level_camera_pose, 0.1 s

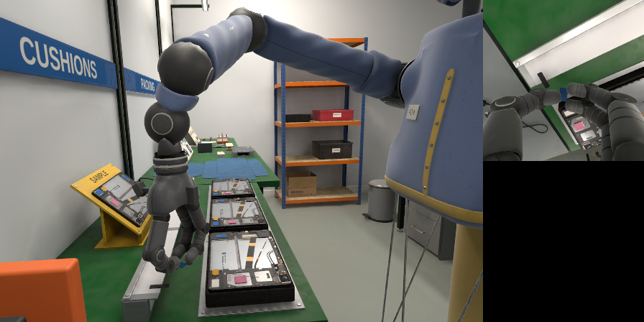R -125 291 529, 1 100 -1, 42 1 91, 7, tips 0 -15 158, 15 14 159, -15 14 160. Base. Camera 1163, -1 18 98, 100 3 0
R469573382501600499542501591007t500500500i500500500m500500500 B500500500

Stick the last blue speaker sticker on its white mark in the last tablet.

R475572381501600499572500569005t500501499i500499500m500499499
